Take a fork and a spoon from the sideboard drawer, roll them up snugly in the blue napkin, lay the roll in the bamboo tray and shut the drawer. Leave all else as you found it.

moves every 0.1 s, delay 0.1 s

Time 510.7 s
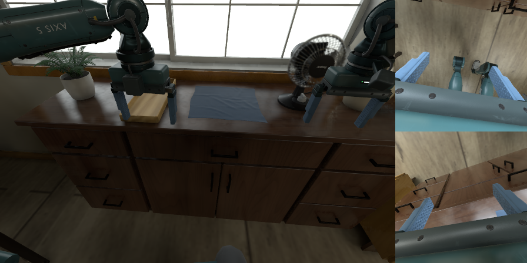C539 R584565341500600500401500516110e617521274 L472563341500600500599500483110e405518308

hold
B503497502
B511490507
B522482513
B530476518
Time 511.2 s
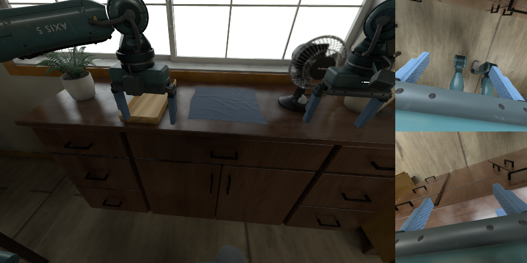C539 R584564341500600501401500516110e616521273 L472563341500600500599500483110e404518308

B533474520
B531475519
B524480514
B513489508
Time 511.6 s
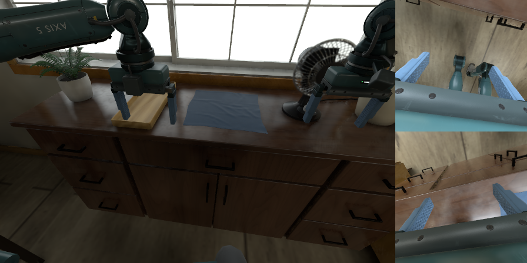C539 R584565341500600500401500516110e615521272 L472563341500600500599500483110e403518307

hold
hold
hold
hold
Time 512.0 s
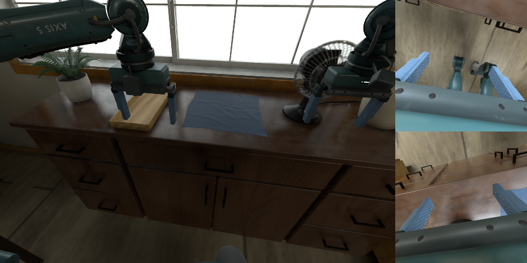C539 R584564341500600500401500516110e617521274 L472563341500600500599500483110e405518308

hold
hold
R488508497503507503460 L498504489500500500460
R476516494507514505460 L495507478500500500460
R471520492509516506460 L494508473500500500460
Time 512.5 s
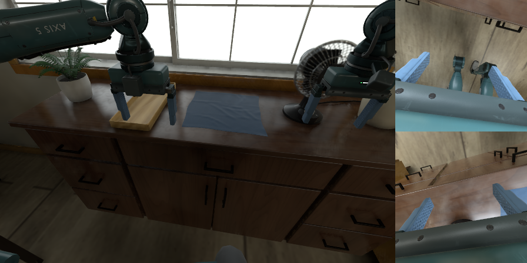C539 R582566341499600502402498519110e617521273 L472563339500600500599500483105e404518307

R471519492509516506460 L495508473500500500460
R471519493508516506460 L495509474500500500460
R472519493508516507460 L494509474499500500460
R472519493508517507460 L494509473499499500460
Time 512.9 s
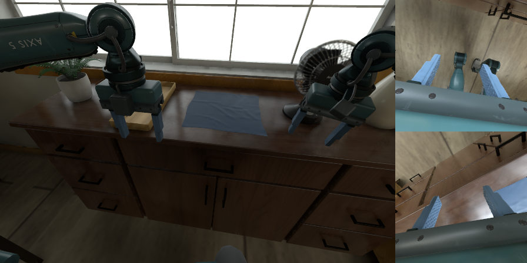C539 R570574338492598516410486541074e621525270 L469567328500600501599500483069e398520304

R472519493508517507466 L495509473500499500467e489502491
R472519493508516506500 L495509474500500500500e489499490
R473518493509516506500 L495508476e491501492
R473518493509517506500 L497505485
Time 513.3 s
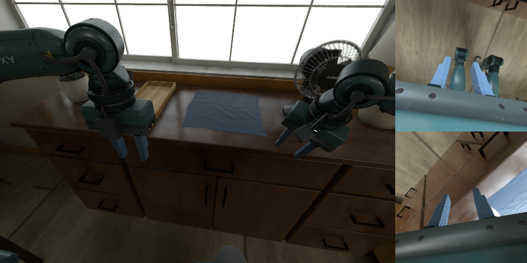C539 R558582335489594531424472559038e622528270 L467571317500600501599500484033e393521300

R474518494508517507500
R476518496508516507500e490506514 L500500499
R477517497508516506500 L500500500
R478516498509517506500
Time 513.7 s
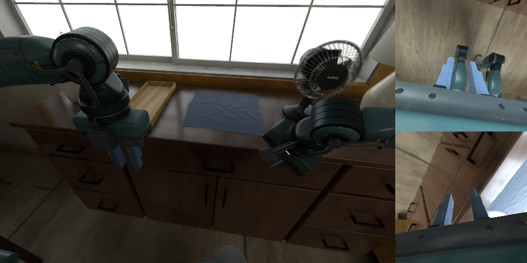C539 R548589332489589544441459570031e619531274 L466572313500600500599500484027e392522299

R479517499509517506500
R477519501508517506500 L500500500
R474521504508517506500
R474522508509517506500
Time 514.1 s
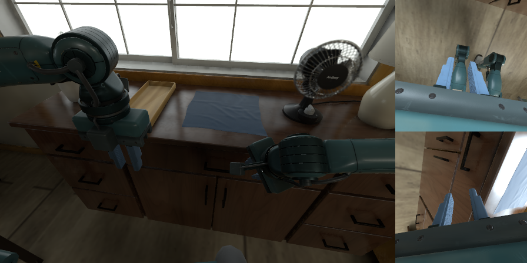C539 R537598332495581558466444576031e611537284 L466572313500600500599500484027e391522299

R475523511509516507500
R477522514509516507500
R479521516509516506500
R480520516509516506500
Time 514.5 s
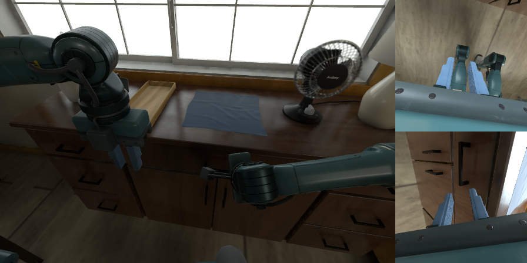C539 R526608336503573568491432573031e597549294 L466572313500600500599500484027e391522299

R482519515508515506500
R488512509505509504500
R496504503502503501500
hold
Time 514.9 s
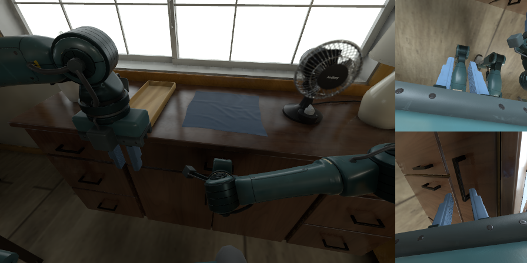C539 R518615342512566574511425565031e585560298 L466572313500600500599500484027e392522299

hold
R500513516
R501526530
R502527531
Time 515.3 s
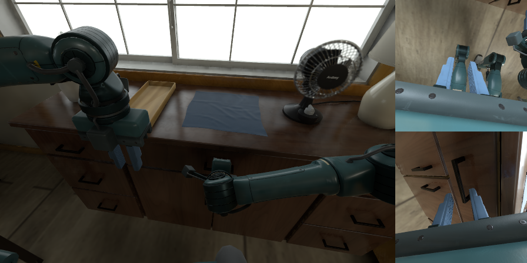C539 R518615343512565575511424565031e584561299 L466572313500600500599500484027e391522299

R503520523500500500500
R502511512
hold
hold
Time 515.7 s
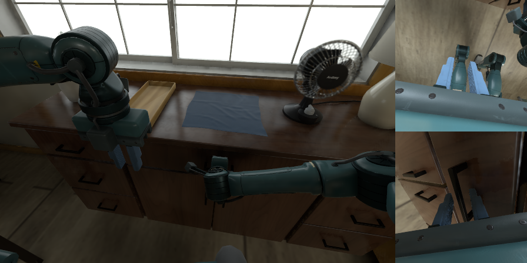C539 R519626355512566574511425565031e581564298 L466572313500600500599500484027e391522299

R500500500500500500470
hold
hold
hold
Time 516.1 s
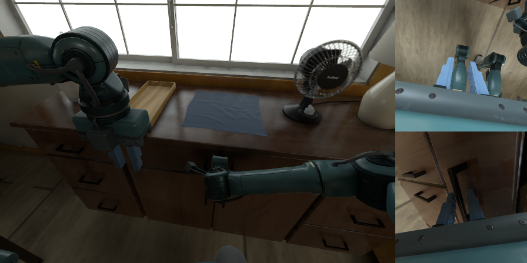C539 R519626355512566574511424565017e581564298 L466572313500600500599500484027e391522299

hold
hold
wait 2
R498498488499500501500e500496501
R496498474497500501500e502498500
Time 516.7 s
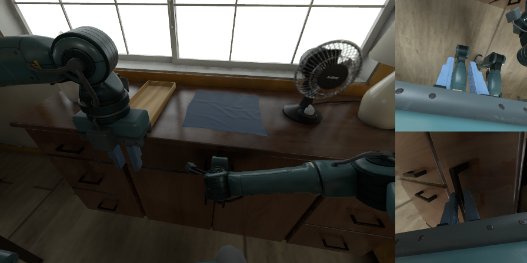C539 R519626354512566574510425565013e581564298 L466572313500600500599500484027e391522299

R493499460494500501500
R491499450491500502500
R491499448488500502500
R491500447486500503500
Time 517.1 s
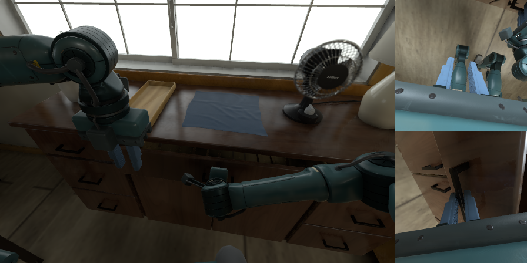C539 R517626339511572568511431571013e582564298 L466572313500600500599500484027e391522299

R490500445485500503500
R490500444485500503500
R490500444485500503500
R490500444485500503500
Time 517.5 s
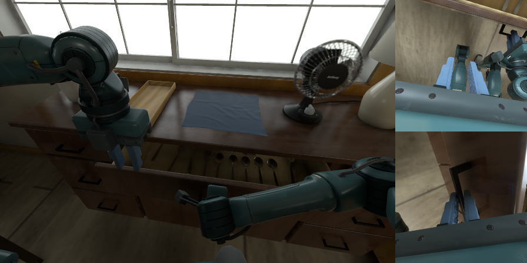C539 R513627318509585552513447584012e582567297 L466572313500600500599500484027e391522299

R490500444485500503500
R490500447486500503500
R492500456488500503500
R493500468491500502513
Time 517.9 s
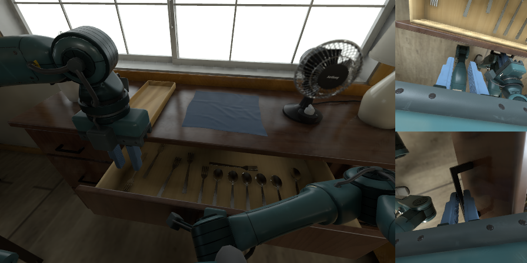C539 R510627297506594535515465592011e580572296 L466572313500600500599500484027e391522299

R496500482
hold
R499500497499500501500
R499497497e500496502
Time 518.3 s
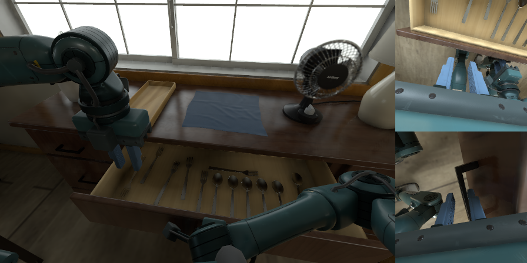C539 R509627291505595530515470594025e578574295 L466572313500600500599500484027e391522299

R500482495e497480509
R501466495e496463515
R506456498497501501500e505455513
R513455501493501501503
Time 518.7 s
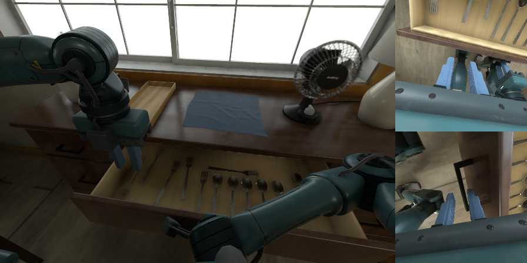C539 R509617290504596529515471595024e578566299 L466572313500600500599500484027e392522299

R522456504490500501500
R528459506489500501500
R535466508489500502500
R541472509490500502500
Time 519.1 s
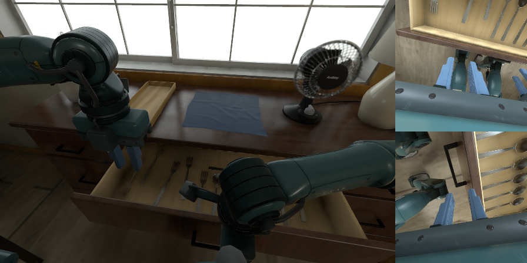C539 R519598292502599515516485598027e589553298 L466572313500600500599500484027e391522299

R544476510490500501500
R542480510490500501500
R526488507
R509496503498500500500
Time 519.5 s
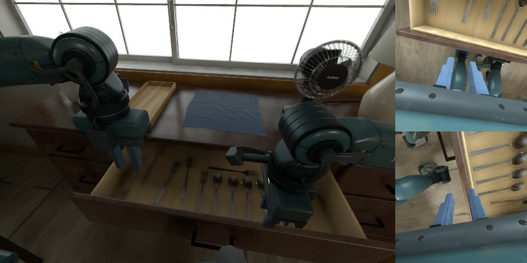C539 R537589296500600500516500599027e609548286 L466572313500600500599500484027e391522299

hold
hold
hold
hold
B504500500
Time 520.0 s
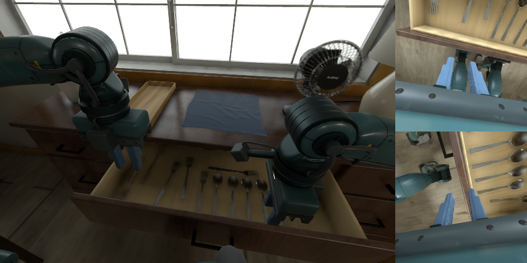C539 R538589296500600500516500599027e611547284 L466572313500600500599500484027e391522299

B516501500
B532502499
B545502499
B552502499
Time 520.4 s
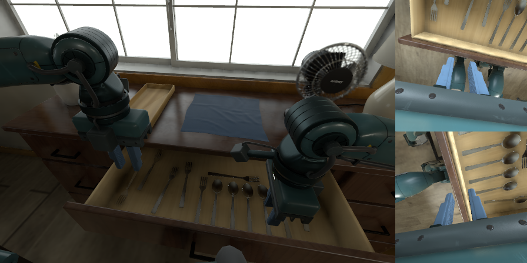C539 R538588296500600500516500599027e611547282 L466572313500600500599500484027e391522296

B552502499
B544502499
R500500499 B530501499
B513501500
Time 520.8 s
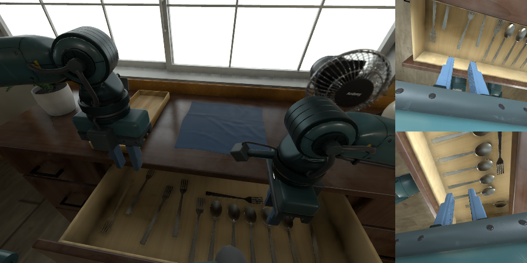C539 R538589296500600500516500599027e610547282 L466572312500600500599500484027e391522297

hold
hold
hold
hold
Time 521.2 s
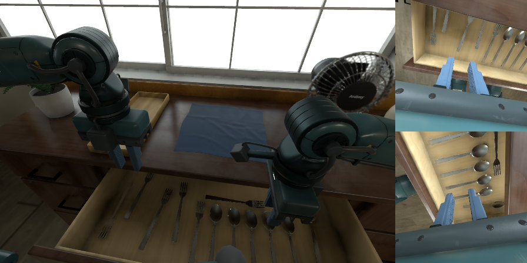C539 R538589296500600500516500599027e611547285 L466572313500600500599500484027e392522299

hold
R503506500500492500500 L500510499
R505512500500484500500 L501519499500501500500
R506515500500481500500 L501523498
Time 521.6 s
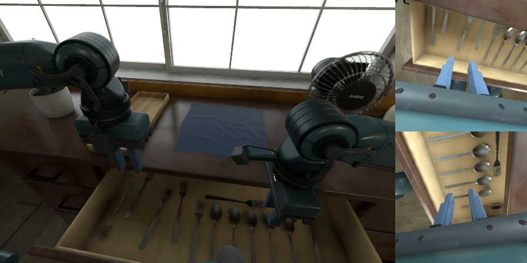C539 R538590296500600500512500599027e611548284 L466574313500600500599500484027e391523299

R506515500500481500500 L501523498500501500500
R507515500500481500500 L501523498500502500500
R507515500500481500500 L501523499
R506515500500481500500 L501523499500501500500
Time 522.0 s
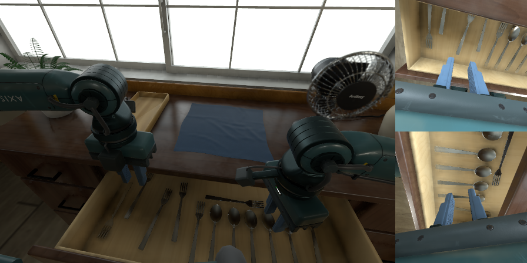C539 R541597296500600500480500598027e614552281 L466585312500600500598500481027e391527300

R506514501500481501500 L502522498500501500500
R506514501500481500500 L501522498500501500500e502506503
R507514500500481500500 L501523499500501500500e501506503
R506515500500481500500 L501523499500501500500e503507504
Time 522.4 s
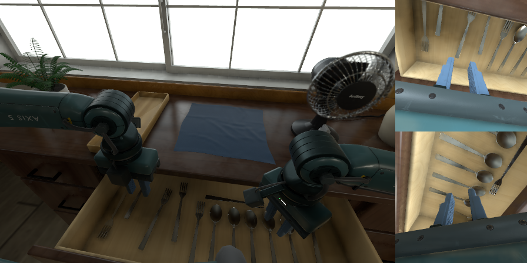C539 R544603296500600500453500588027e616554278 L467595311500600500598500480027e392531302

R506515500500481500500 L501523498500501500500
R506514500500482500500 L501522499500502500500
R506514500500482500500 L501522499
R507515500500481500500 L501523499500501500500
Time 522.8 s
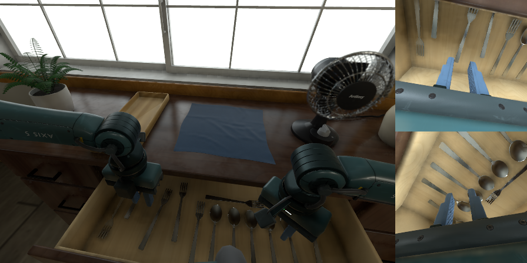C539 R546609296500600500430500572027e618557275 L467605311500600500597500477027e393534304

R507514501500481501500 L501523498
R506514500500481500500 L501522499501501500500
R504514501500481500500 L501521501500502500500
R504514502500481500500 L501520506
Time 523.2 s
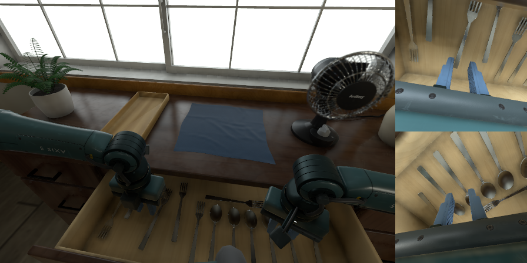C539 R549616296500600500413500549027e620558272 L468615310500600500597500476027e395539306

R503515502500481500500 L502518509500501500500
R502516503500481500500 L502517512
R501515503500482500500 L502515513500501500500
R500509502500489500500 L501509509
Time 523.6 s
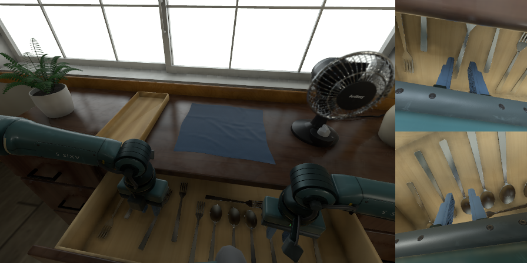C539 R550622297500600500403500525027e620560271 L468622313500600500597500475027e397543307

hold
R500500500
L500499501
R501502500 L500502500
R502515502500498500500 L501515498500504500500
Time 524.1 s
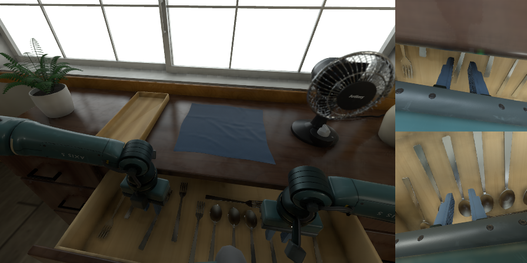C539 R550624298500600500401500516027e620561271 L469624316500600500597500474027e398544308

R502529503500497500500e498509499 L502529496500507500500e507511506
R502530502e498509499 L501529497e507511505
R501521501 L500521499
R500510500 L500511500
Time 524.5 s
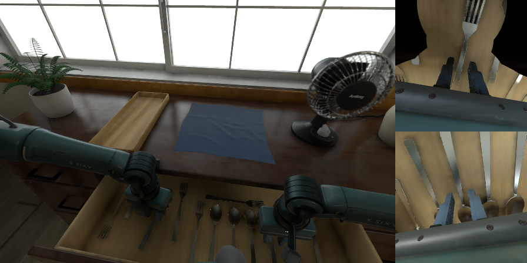C539 R551633299500600500401500513027e619564270 L469633315500600500595500468027e400548310

hold
hold
hold
R500503500 L500502500
R500505500 L500504500
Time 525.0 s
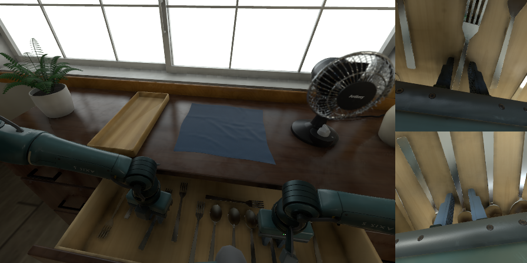C539 R551636299500600500401500513027e619565270 L469636315500600500595500468027e401549310

hold
L500504500500501500500
hold
hold
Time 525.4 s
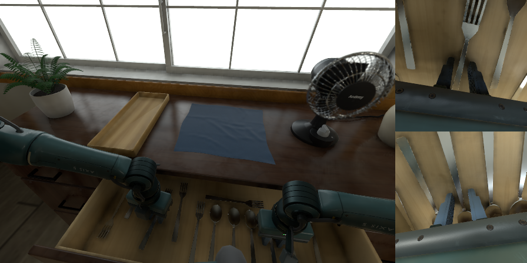C539 R551636299500600500401500513027e619565270 L470636315500600500595500467026e401550310

R500504500500500500494 L500503500500500501494
R500503500500500500473 L500503500500500501473
L499502500
R499502500499500500500
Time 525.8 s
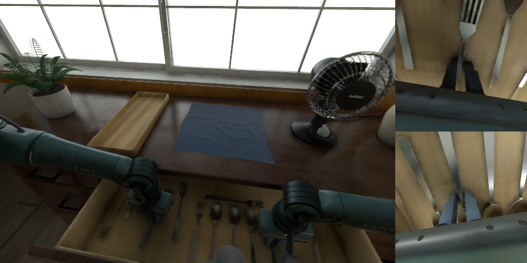C539 R551636299500600501401500513011e619565270 L470636315500600500594500467011e401550310

hold
R500500500 L498500500
R499489499 L498489499500499500500
R499476499500502500500 L498476496500497500500
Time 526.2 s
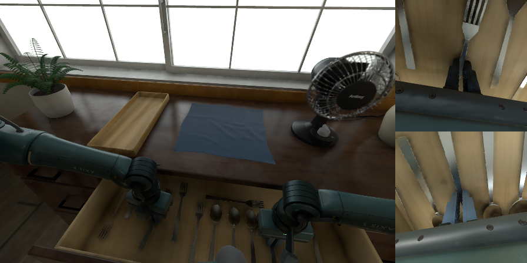C539 R551636299500600500401500513008e619565270 L469636314500600500595500467008e401549310

R497469499500506500500 L497469490500490500500
R496470498500509500500 L495469485500484500500
R494470498500511500500 L493470485500481500500
R493470499500512499500 L492469487500480500500
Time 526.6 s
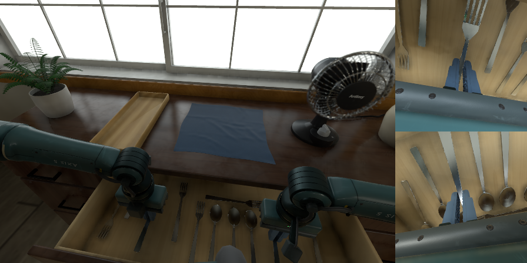C539 R550623298500600500403500523008e620561271 L468623310500600500599500484008e396545307

R491468500500513499500 L491468491499480500500
R490467501500514500500 L490468496499481500500e487483487
R489467501500514500500 L490467499500481500500
R488467502500514500500 L490466501500481500500
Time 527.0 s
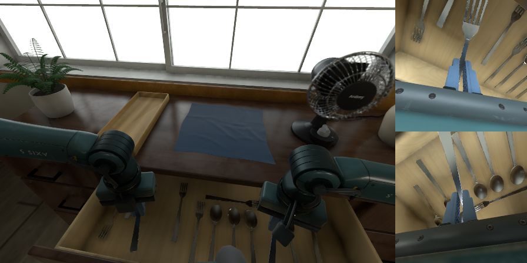C539 R546611298500600500408500540008e618556275 L464611307500600500599500510008e390539301

R487466503500514500500 L490467502500481500500
R488467503500514500500 L490467502500481500500
R489470505500514500500e488482514 L490469505500481500500
R489473509500515500500 L492473508499481500500
